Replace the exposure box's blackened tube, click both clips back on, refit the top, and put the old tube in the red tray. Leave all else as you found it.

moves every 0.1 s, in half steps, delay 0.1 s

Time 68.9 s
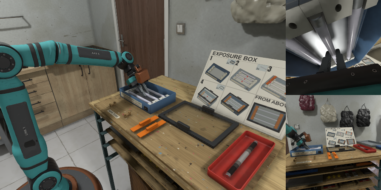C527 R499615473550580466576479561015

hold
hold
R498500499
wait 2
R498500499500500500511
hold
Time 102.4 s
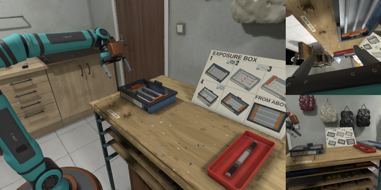C527 R467577461544571446578499563110

done
